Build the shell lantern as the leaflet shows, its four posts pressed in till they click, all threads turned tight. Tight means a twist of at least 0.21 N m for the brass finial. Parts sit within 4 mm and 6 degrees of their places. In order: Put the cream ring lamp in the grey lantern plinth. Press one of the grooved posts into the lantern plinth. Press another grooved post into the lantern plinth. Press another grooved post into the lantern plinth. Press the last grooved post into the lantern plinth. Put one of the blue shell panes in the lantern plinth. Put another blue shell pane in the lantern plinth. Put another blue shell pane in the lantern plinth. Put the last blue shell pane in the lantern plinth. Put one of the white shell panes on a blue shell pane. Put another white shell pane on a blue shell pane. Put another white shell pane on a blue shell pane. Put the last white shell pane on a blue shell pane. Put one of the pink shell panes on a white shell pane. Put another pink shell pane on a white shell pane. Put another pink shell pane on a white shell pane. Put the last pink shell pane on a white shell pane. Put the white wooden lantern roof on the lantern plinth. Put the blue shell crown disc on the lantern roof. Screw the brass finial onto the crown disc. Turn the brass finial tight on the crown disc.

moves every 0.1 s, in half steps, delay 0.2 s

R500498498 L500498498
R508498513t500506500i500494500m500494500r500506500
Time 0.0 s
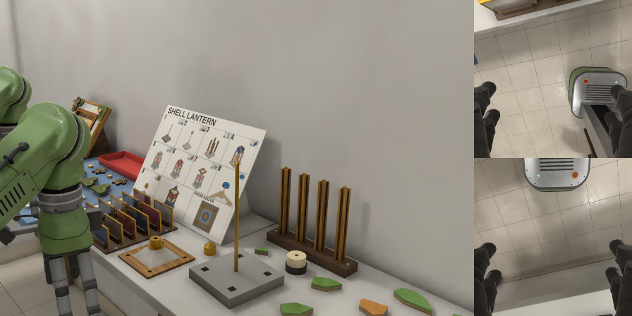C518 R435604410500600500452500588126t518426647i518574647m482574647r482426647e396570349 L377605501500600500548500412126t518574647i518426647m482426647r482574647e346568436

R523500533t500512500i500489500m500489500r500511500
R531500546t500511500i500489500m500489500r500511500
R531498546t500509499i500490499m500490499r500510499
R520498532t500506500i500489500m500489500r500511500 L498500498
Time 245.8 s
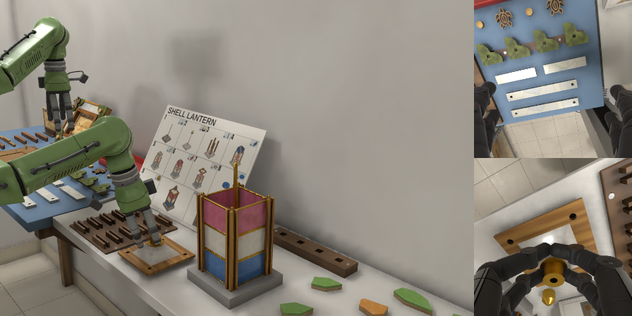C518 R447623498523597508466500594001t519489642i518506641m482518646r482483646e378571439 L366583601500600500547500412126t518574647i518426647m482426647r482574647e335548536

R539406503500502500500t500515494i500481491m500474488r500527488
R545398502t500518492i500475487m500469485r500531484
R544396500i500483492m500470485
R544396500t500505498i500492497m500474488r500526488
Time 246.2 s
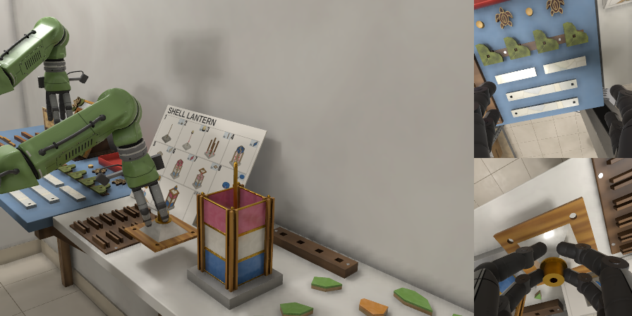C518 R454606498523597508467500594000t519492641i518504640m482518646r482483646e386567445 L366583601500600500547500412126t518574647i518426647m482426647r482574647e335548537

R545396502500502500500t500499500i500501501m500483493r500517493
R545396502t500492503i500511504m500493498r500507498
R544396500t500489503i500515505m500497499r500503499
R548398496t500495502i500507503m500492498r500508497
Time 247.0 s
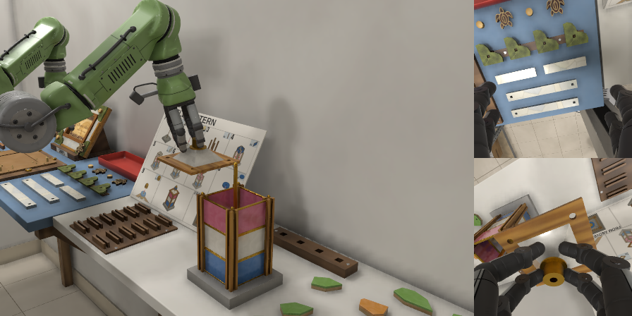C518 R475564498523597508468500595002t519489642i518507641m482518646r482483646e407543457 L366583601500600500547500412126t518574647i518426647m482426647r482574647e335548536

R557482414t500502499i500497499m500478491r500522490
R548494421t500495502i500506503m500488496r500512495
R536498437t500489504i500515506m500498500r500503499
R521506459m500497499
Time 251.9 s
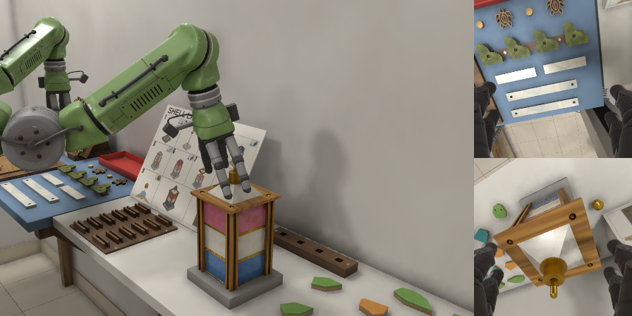C518 R492579475524597508470500595126t519427647i518573647m482573647r482427647e412553448 L366583601500600500547500412126t518574647i518426647m482426647r482574647e335548536

R500462498t500513500i500489500m500490500r500510500
R501450490t500512500i500488500m500488500r500511499
R505458475t500507499i500489499m500489499r500510499
R512474454t500505500i500489500m500489500r500510500
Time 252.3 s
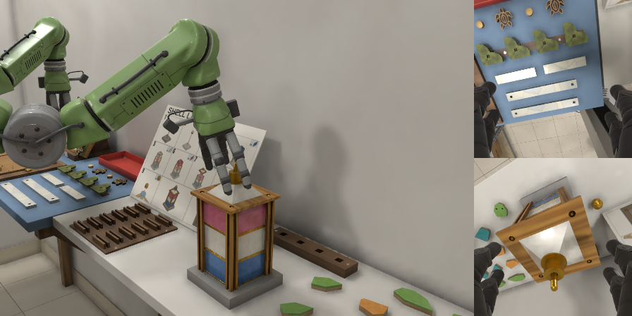C518 R492574475524597508470500595112t519437647i518565647m482566647r482434647e413550449 L366583601500600500547500412126t518574647i518426647m482426647r482574647e335548536

R519492435500502502500t500504500i500489500m500488500r500512500
R524514424499508504500t500505500i500488500m500487500r500512500
R527532420499516508500t500506500i500488497m500488497r500511499
R527548418498522512500t500507500i500488492m500492498r500512493
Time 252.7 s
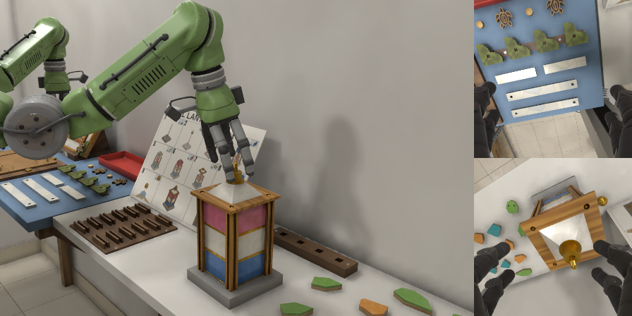C518 R495570464523597508471499596091t519444647i518551647m482552647r482448647e416547444 L366583601500600500547500412126t518574647i518426647m482426647r482574647e335548536

R528568411494528517500t500508500i500487485m500492503r500512488
R532586407493532519500t500508497i500491487m500484507r500512486
R535604400487534522500t500508494i500497493m500481509r500504493
R537596414487530520500t500506494i500499497m500492505r500503495
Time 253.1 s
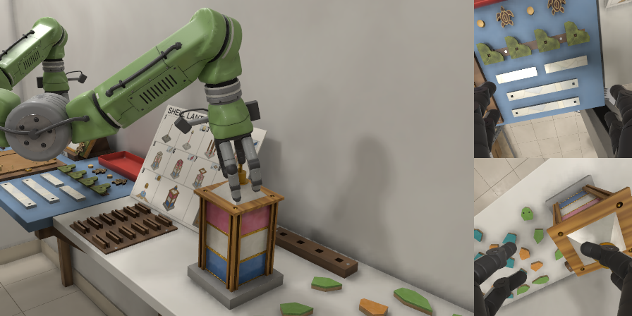C518 R500578447515599508489493599062t519455646i518533633m482574642r482466636e423547438 L364583602501600500548499412126t518574647i518426647m482426647r482574647e335548536

R528574427490526515500t500506492
R515576444493522511500t500505493
R505582459495516507500
R501590476496510503500t500502497
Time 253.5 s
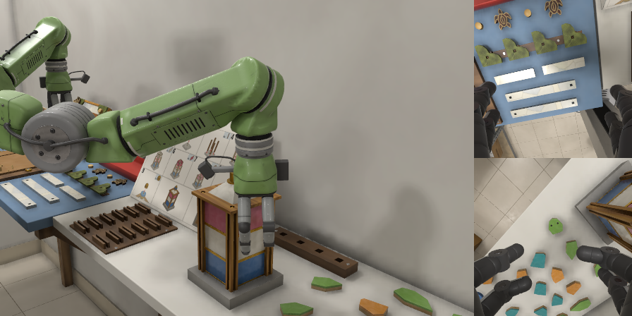C518 R508597430502600502508498600052t519464637i518532630m482565647r482469631e430549433 L367583601499600500547500412126t518574647i518426647m482426647r482574647e335548536

R501596490498506500500t500502497
R502592498
R502578500t500502498
R500552502
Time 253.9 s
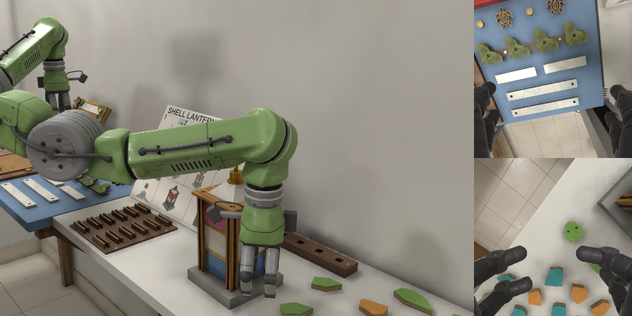C518 R508614427499600500513500599049t519466633i518531630m482566647r482469631e432553432 L366583601500600500547500412126t518574647i518426647m482426647r482574647e335548536

R496522503t500501499
hold
R496498501t500501504i500495499m500491502r500505499
Rt500497504i500500501m500498500r500499500
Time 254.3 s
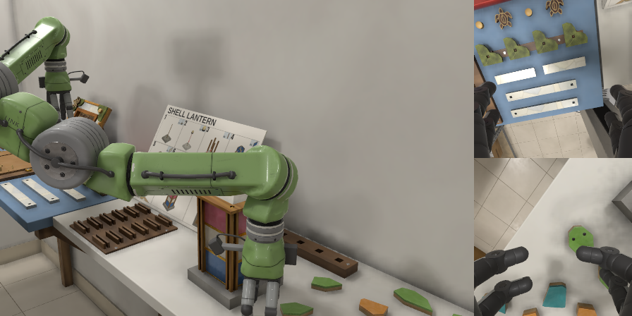C518 R508624427500600500513500599048t519468631i518531630m482566647r482469631e431554432 L366583601500600500547500412126t518574647i518426647m482426647r482574647e335548536

Rt500501498i500501500m500494499r500499500
Rt500501496m500492499
Ri500501500m500489500
R500498502m500488500
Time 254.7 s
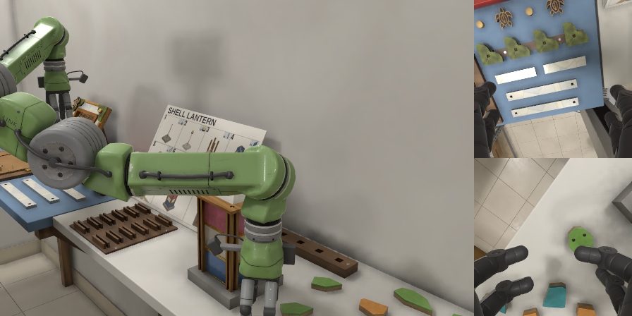C518 R508624427500600500513500599047t519468632i518531631m482559647r482469630e431554432 L366583601500600500547500412126t518574647i518426647m482426647r482574647e335548536

Rm500488497
Rt500499501m500488493
Rt500496505m500487487
Rt500500504i500496499m500490496r500504499
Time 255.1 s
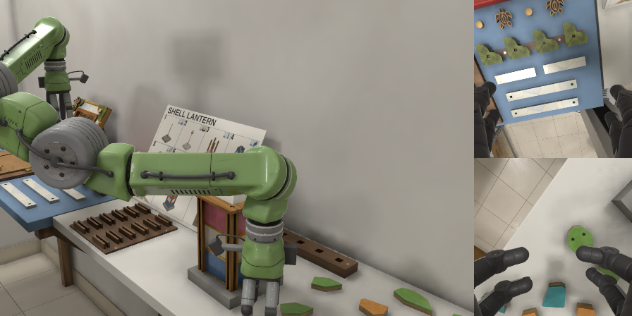C518 R508624427500600500513500599048t519468631i518531630m482542644r482469630e432554432 L366583601500600500547500412126t518574647i518426647m482426647r482574647e335548536

Rt500508499i500487496m500487502r500512496
Rt500503496i500501500m500499495r500499500 B500499500
Rm500501494 B502494500
B504486500
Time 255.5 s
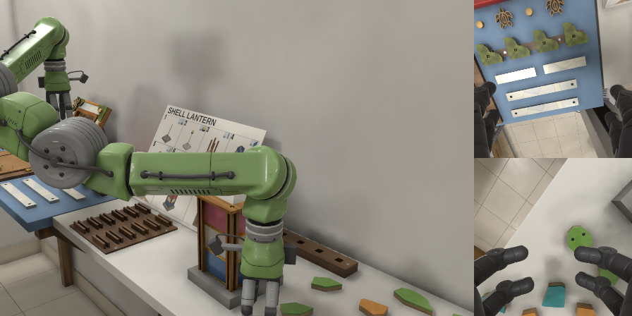C518 R509624427500600500513500599037t519472632i518524628m482529639r482476628e432554432 L366583601500600500547500412126t518574647i518426647m482426647r482574647e335548536

Rt500498501m500504500 B506476500
R503504494t500499500m500500497 B508468499
B510460499
B512453499
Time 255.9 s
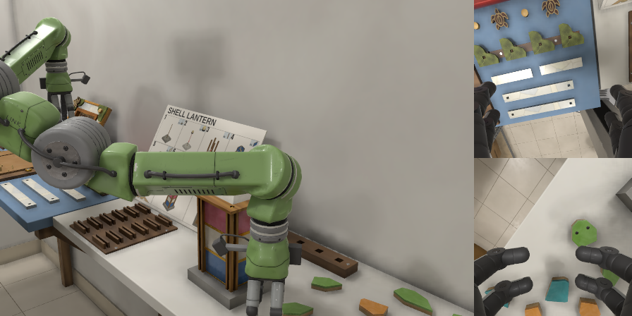C518 R513623423501600500513500599047t519468631i518531630m482533634r482469630e438554426 L370583597500600499547499412126t518574647i518426647m482426647r482574647e341547530

B514447499
B515443499
B515441499
B516439499
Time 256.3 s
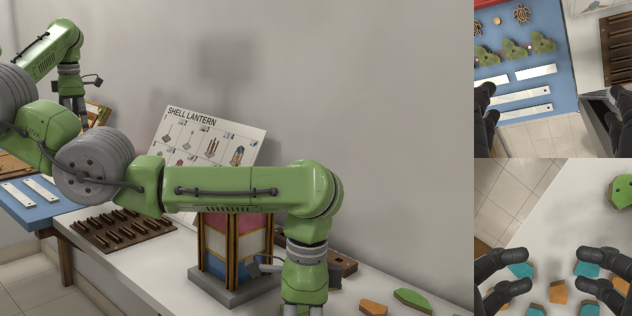C518 R530624403500600500514500599047t519468630i518531630m482532631r482469630e453554409 L388583578500600500547500412126t518574647i518426647m482426647r482574647e357548513

B516438499
B516439499
B515443499
B514446499
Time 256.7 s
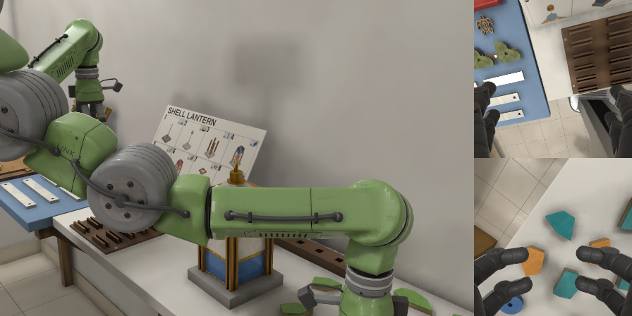C518 R546624385500600500514500599047t519468630i518531630m482532631r482469630e471554389 L404583561500600500547500412126t518574647i518426647m482426647r482574647e375548493

B512452499
B511458499
B509465500
B507473500
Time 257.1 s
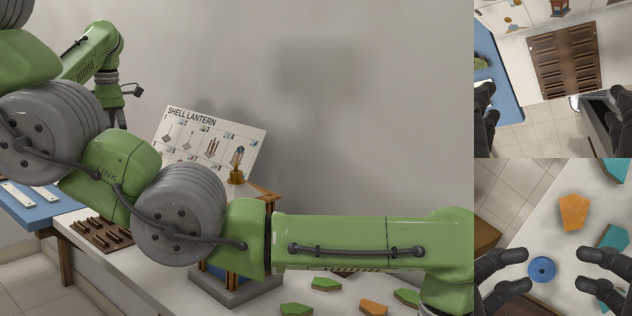C518 R563624366500600500514500599048t519468630i518531630m482532631r482469630e485554373 L422583541500600500547500412126t518574647i518426647m482426647r482574647e390548478

B504482500
B502491499
hold
hold
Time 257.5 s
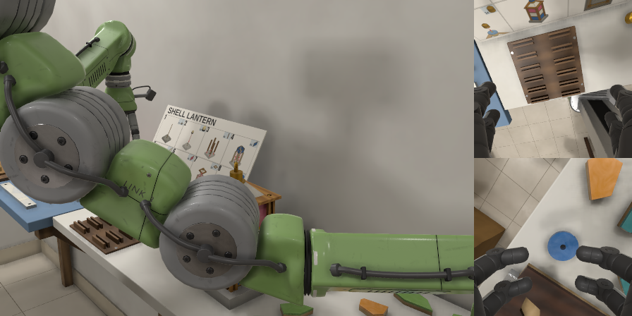C518 R568624359500600500514500599048t519468630i518531630m482532631r482469630e491554366 L428583535500600500547500411126t518574647i518426647m482426647r482574647e395548471

hold
hold
hold
hold
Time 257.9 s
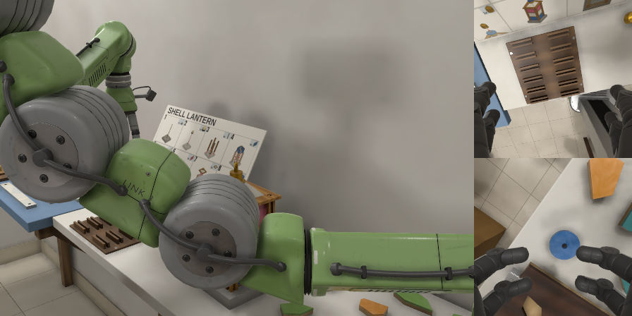C518 R567623360500600500514500599048t519468630i518531630m482532631r482469630e491554366 L427583536500600500546500411126t518574647i518426647m482426647r482574647e395548471

hold
hold
hold
R500514516
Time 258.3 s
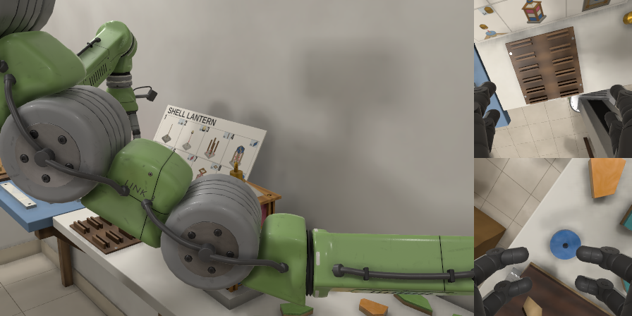C518 R568624359500600500514500599048t519468630i518531630m482532631r482469630e491554366 L428583535500600500546500411126t518574647i518426647m482426647r482574647e395548471

R504530526500498500500
R503524520
R501508506
R498500502
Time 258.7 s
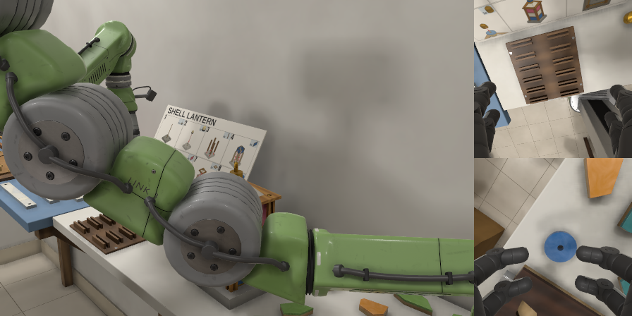C518 R568628363500600500514500599048t519468630i518532630m482532631r482469630e492554367 L427583536500600500546500411126t518574647i518426647m482426647r482574647e395548471

hold
hold
hold
R498496498
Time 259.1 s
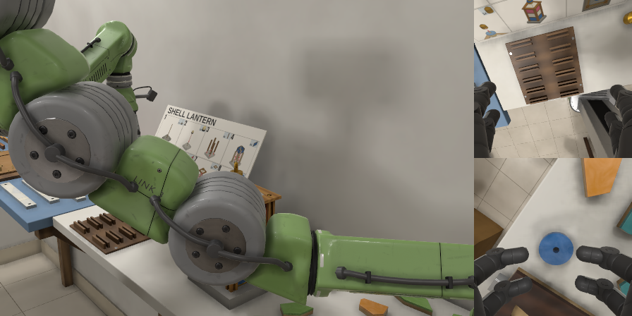C518 R569628363500600500514500599048t519468630i518532630m482532631r482469630e492554367 L427583535500600500546500411126t518574647i518426647m482426647r482574647e395548471

hold
hold
R496498501
hold
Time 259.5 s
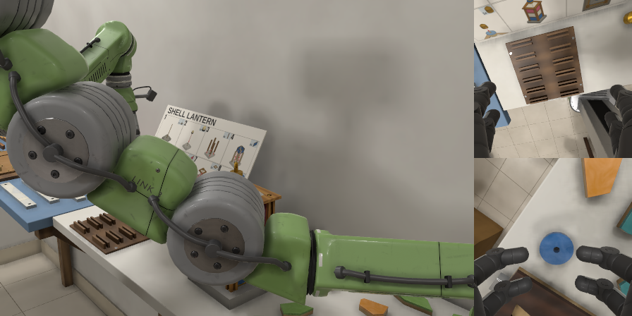C518 R569628363500600500514500599048t519468630i518532630m482532631r482469630e492554367 L427583536500600500546500411126t518574647i518426647m482426647r482574647e395548471

hold
R497522505
R495546509
R495554507
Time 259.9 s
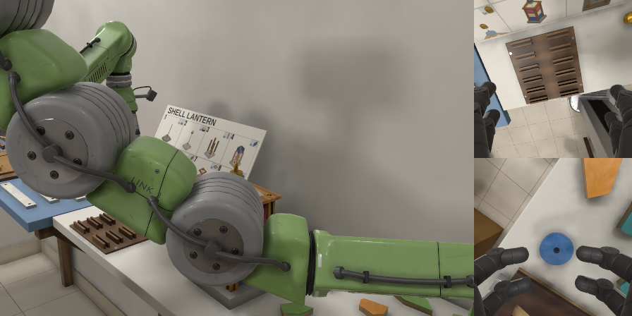C518 R568631364500600500514500599048t519468630i518532630m482532631r482469630e492554368 L427583535500600500546500411126t518574647i518426647m482426647r482574647e395548471

R496544503
R496526501
hold
hold
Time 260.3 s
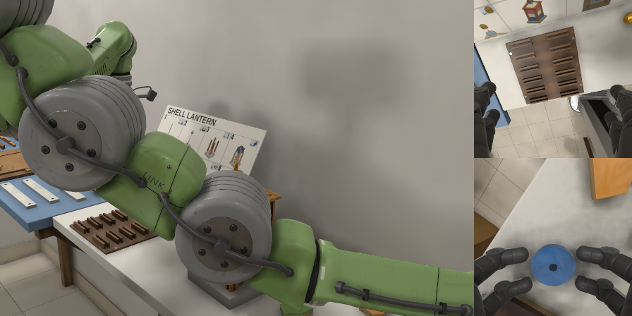C518 R568639365500600500514500599048t519468630i518532630m482532630r482469630e494554368 L427583536500600500546500411126t518574647i518426647m482426647r482574647e395548471

hold
Rt500502500i500498500m500498500r500502500
Rt500504500i500495500m500495500r500505500
Rt500504500
Rt500506500i500495500m500495500r500504500
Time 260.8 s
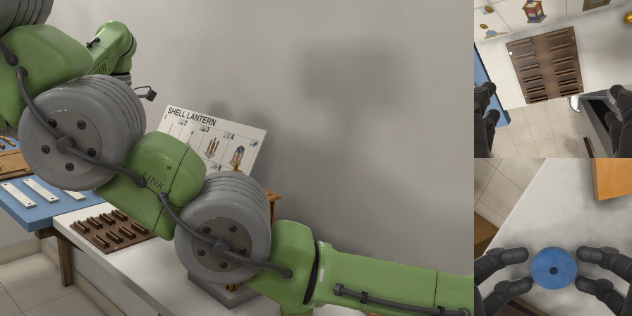C518 R568639365500600500514500599044t519470630i518530630m482530630r482471630e494554368 L427583536500600500546500411126t518574647i518426647m482426647r482574647e395548471

Ri500495500m500495500r500504500
Ri500495500m500495500r500504500
Rt500502500i500501500m500495500r500499500
Rt500502500i500501500m500501500r500499500
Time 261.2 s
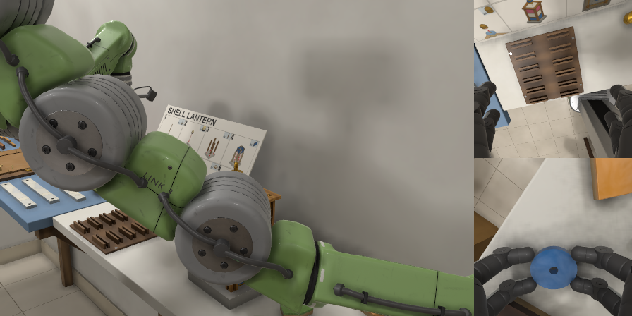C518 R568639365500600500514500599033t519476630i518525631m482525630r482474630e494554368 L427583535500600500546500411126t518574647i518426647m482426647r482574647e395548471

Rt500501500
R498498500t500500499i500496499m500497499r500505499
R498496500t500500499i500494498m500493498r500506498
R498482500i500495499m500494499r500504499
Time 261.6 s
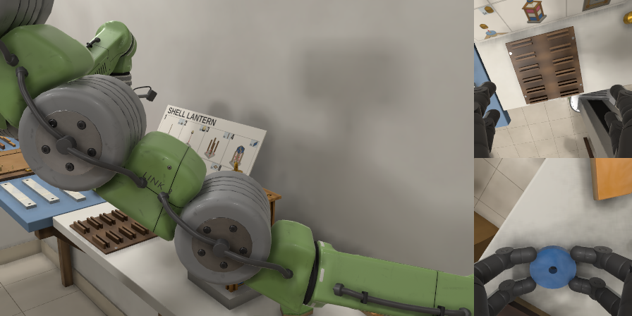C518 R568639365500600500514500599033t519477631i518526631m482525631r482473631e494554368 L427583535500600500546500411126t518574647i518426647m482426647r482574647e395548471

R498466500i500497499m500496499
R495460505m500497499
R489460512
R478460529
